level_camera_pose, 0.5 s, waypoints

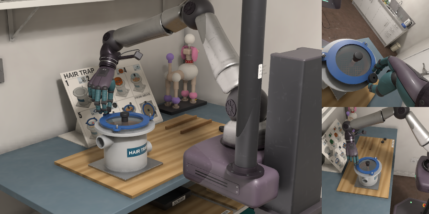R -184 487 1573, 0 100 2, -30 1 -95, 35, tips 15 21 124, 23 72 125, 6 72 125, -10 40 66, -21 39 59. Base. Camera 685, 0 29 96, 100 0 0
R454622643500600502470501405035t500500500i500500500m500500500r500500500l500500500 B500500500

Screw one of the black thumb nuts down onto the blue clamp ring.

R454622643501600500561500421036
